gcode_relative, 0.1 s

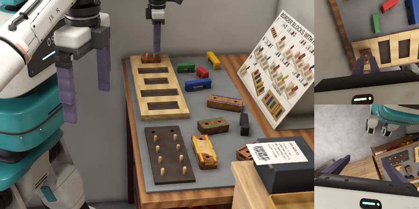R 334 -164 1154, 0 0 -100, 0 100 0, 128. L 155 690 914, 0 0 -100, 43 -90 0, 19. Base. Camera 735 -833 1591, -31 81 -50, 93 36 2

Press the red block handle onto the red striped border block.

T2 G91 G1 X18.7 Y-2.4 Z0.2 A0.0 B-0.1 C-6.3 S37.9
